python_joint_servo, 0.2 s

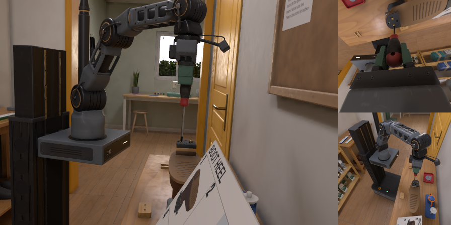R joints 32 31 58 0 91 -38, 511 -279 373, 0 -1 -100, 12 -99 1, 31. Torso joints 505. Base. Camera 637 -1035 390, -21 97 -14, 97 22 5
arm.servo_j([0.553, 0.543, 1.009, -0.005, 1.581, -0.671])
arm.gripper.move(0.031)
torso.move(0.505)
base.move(0.000, 0.000, 0.000)

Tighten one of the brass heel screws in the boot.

arm.servo_j([0.552, 0.541, 1.009, -0.001, 1.581, -1.123])
arm.gripper.move(0.021)
